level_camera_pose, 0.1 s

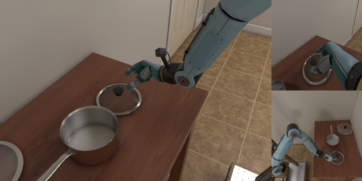R -23 561 685, -82 56 -7, -8 0 100, 39, tips 15 10 124, 15 84 125, 6 44 75, -10 40 66, -22 39 60. Camera 673, 0 67 74, 100 0 0
R494640421418556493492500600039t500500500i500500500m500500500r500500500l500500500

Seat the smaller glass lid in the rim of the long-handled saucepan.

R493643422418556493492500600039
